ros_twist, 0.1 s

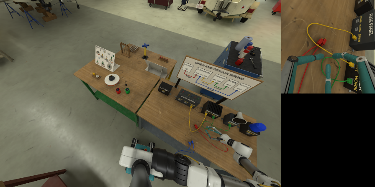R 400 -625 96, 58 36 -73, 79 -48 38, 28, tips 0 -20 199, 18 10 199, -18 10 199. Base. Camera 40 2 1123, 52 13 -84, 22 -97 -1

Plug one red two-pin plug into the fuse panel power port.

twist: {linear: {x: -0.010, y: 0.079, z: -0.045}, angular: {x: 0.00, y: 0.06, z: 0.11}}
gripper: {position: 0.028}
thumb: {thumb_x: 0.000, thumb_y: 0.000, thumb_z: 0.000}
index: {index_x: 0.000, index_y: 0.000, index_z: 0.000}
middle: {middle_x: 0.000, middle_y: 0.000, middle_z: 0.000}
cmd_vel: {linear: {x: -0.004, y: -0.001}, angular: {z: 0.00}}
